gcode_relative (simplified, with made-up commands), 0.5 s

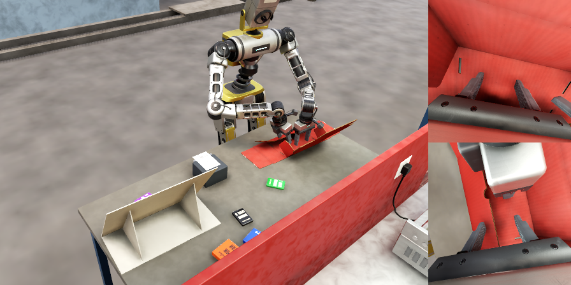R 413 -54 50, 4 37 -93, 100 0 4, 62. L 444 47 15, 2 0 -100, -1 -100 0, 68. Base. Camera 1435 -1241 1117, -65 48 -59, 57 82 3

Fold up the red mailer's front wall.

T1 G91 G1 X-0.1 Y-0.5 Z-0.3 A0.0 B0.0 C0.0 S60.1
T2 G91 G1 X0.0 Y0.0 Z0.0 A0.0 B0.0 C0.0 S67.7
